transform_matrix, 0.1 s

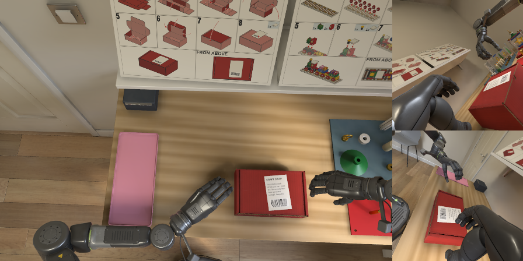R 528 -262 172, -13 9 -99, 15 99 7, 60, tips 15 10 125, 21 84 125, 4 84 125, -13 84 121, -27 86 110. L 468 45 135, 63 -41 -66, -49 44 -75, 70, tips 15 -4 125, 21 -89 125, 4 -89 125, -13 -89 122, -27 -92 108. Base. Camera 309 81 1163, 32 8 -94, 23 -97 -1
right matrix: -0.980 0.154 -0.128 0.528 0.144 0.986 0.090 -0.262 0.140 0.070 -0.988 0.172; gripper: 0.060; thumb: 0.015 0.010 0.125; index: 0.021 0.084 0.125; middle: 0.004 0.084 0.125; ring: -0.013 0.084 0.121; little: -0.027 0.086 0.110
left matrix: -0.602 -0.491 0.630 0.468 -0.795 0.443 -0.415 0.045 -0.075 -0.750 -0.657 0.135; gripper: 0.070; thumb: 0.015 -0.004 0.125; index: 0.021 -0.089 0.125; middle: 0.004 -0.089 0.125; ring: -0.013 -0.089 0.122; little: -0.027 -0.092 0.108
base: 0.000 0.000 0.000

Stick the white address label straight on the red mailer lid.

right matrix: -0.962 0.248 -0.114 0.519 0.234 0.965 0.121 -0.292 0.140 0.090 -0.986 0.182; thumb: 0.015 0.009 0.125; ring: -0.013 0.085 0.121
left matrix: -0.604 -0.491 0.628 0.467 -0.794 0.443 -0.416 0.046 -0.074 -0.750 -0.657 0.136; ring: -0.013 -0.090 0.122; little: -0.027 -0.092 0.109
